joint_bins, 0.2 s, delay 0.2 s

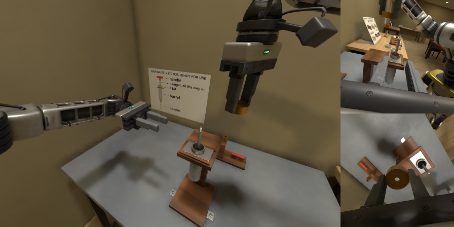R joints 128 37 -96 95 -58 104 -152, 398 -155 383, 0 0 -100, -53 85 0, 42. L joints 92 28 -106 64 9 87 -103, 453 28 296, -53 -85 0, -85 53 0, 34. Torso joints 406. Base. Camera 131 -1 506, 88 -1 -48, -1 -100 0

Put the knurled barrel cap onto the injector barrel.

124 117 127 130 127 119 134 80 128 128 128 129 128 128 128 78 128 128 128 128
